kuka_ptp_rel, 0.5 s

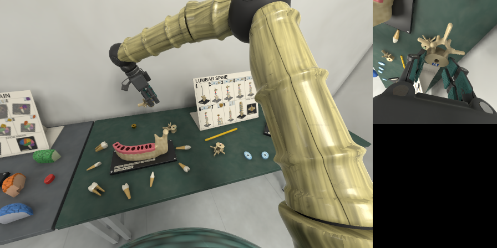R joints 128 0 55 80 -60 -86 -43, 778 101 210, 10 -37 -92, 96 26 0, 49. Torso joints 495. Base. Head -6 40. Camera 135 -8 573, 76 -8 -65, -10 -99 0

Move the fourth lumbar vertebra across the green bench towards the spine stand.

PTP_REL {A1 3.98, A2 8.27, A3 -4.89, A4 8.79, A5 5.29, A6 -0.65, A7 15.83}
GRIP(38.9)
SET_torso({t1 -1.0})
